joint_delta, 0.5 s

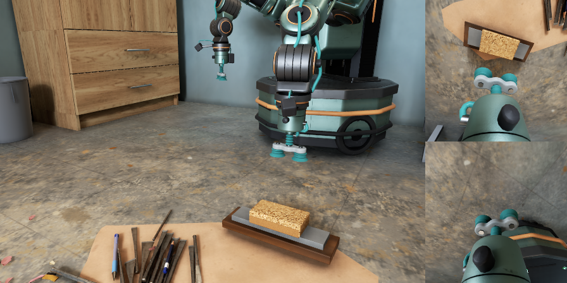R joints 117 -5 58 99 52 -22 14, 457 37 277, 0 0 -100, 0 -100 0, 40. L joints 118 48 -9 70 15 -37 -12, 468 667 183, 0 0 -100, 71 -70 0, 40. Torso joints 29. Camera 749 1234 411, -20 -93 -30, -98 21 -1

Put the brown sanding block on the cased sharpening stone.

done
